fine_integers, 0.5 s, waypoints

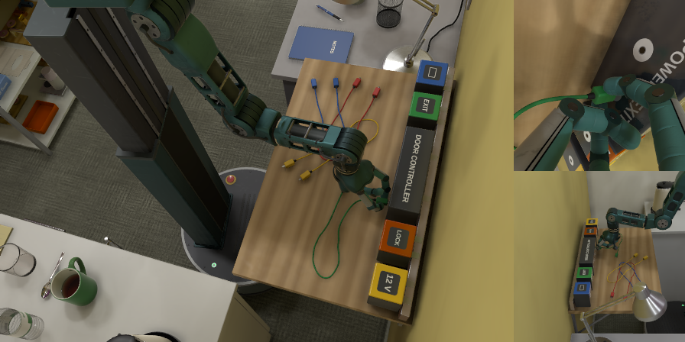R 523 -136 43, 58 -20 -79, 75 -26 61, 23, tips 0 29 105, 12 7 150, -14 8 151. Base. Camera 467 -626 1207, -21 41 -89, 98 15 -16
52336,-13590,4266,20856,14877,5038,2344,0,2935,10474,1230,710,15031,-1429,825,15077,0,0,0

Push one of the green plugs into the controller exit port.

52546,-13630,4191,20855,14877,5044,4061,0,2912,10540,2474,1437,14907,-2689,1562,14969,-15,0,0
